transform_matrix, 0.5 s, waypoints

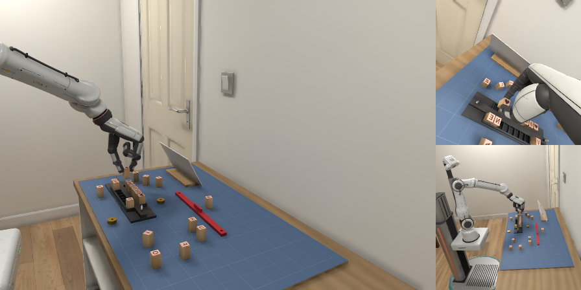R 523 251 100, -2 -1 -100, 100 9 -2, 5, tips 21 47 176, 23 83 178, 10 64 89, -14 60 80, -31 59 72. Base. Camera 344 -891 489, 41 87 -26, 91 -42 3
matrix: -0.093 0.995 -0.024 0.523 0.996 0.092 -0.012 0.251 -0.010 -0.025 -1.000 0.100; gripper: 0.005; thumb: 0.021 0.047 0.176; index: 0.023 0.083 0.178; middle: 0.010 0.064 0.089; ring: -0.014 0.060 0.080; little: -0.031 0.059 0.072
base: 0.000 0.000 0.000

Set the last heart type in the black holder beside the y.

matrix: -0.091 0.995 -0.028 0.523 0.996 0.091 -0.008 0.251 -0.005 -0.029 -1.000 0.097; gripper: 0.000; thumb: 0.022 0.059 0.173; index: 0.024 0.072 0.174; middle: 0.009 0.063 0.090; ring: -0.015 0.061 0.079
